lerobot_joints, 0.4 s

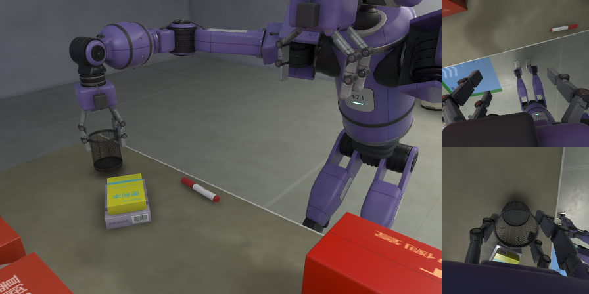R joints 85 87 -49 74 92 -92 -63, 625 -487 97, 0 0 -100, -95 30 0, 75. L joints 149 69 -84 108 123 -97 73, 484 68 328, 0 0 -100, 0 -100 0, 128. Torso joints 381. Camera 1090 379 530, -66 -60 -44, -67 75 -1
{"right_j1.pos": 84.8, "right_j2.pos": 87.0, "right_j3.pos": -48.8, "right_j4.pos": 74.0, "right_j5.pos": 91.6, "right_j6.pos": -92.4, "right_j7.pos": -63.5, "right_grip.pos": 59, "left_j1.pos": 149.0, "left_j2.pos": 68.9, "left_j3.pos": -83.7, "left_j4.pos": 108.2, "left_j5.pos": 122.9, "left_j6.pos": -96.9, "left_j7.pos": 72.8, "left_grip.pos": 100, "t1.pos": 381.1}

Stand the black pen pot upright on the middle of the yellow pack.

{"right_j1.pos": 94.4, "right_j2.pos": 83.2, "right_j3.pos": -50.4, "right_j4.pos": 74.7, "right_j5.pos": 90.6, "right_j6.pos": -99.5, "right_j7.pos": -57.4, "right_grip.pos": 51, "left_j1.pos": 149.0, "left_j2.pos": 68.9, "left_j3.pos": -83.7, "left_j4.pos": 108.1, "left_j5.pos": 123.0, "left_j6.pos": -96.9, "left_j7.pos": 72.7, "left_grip.pos": 100, "t1.pos": 380.6}
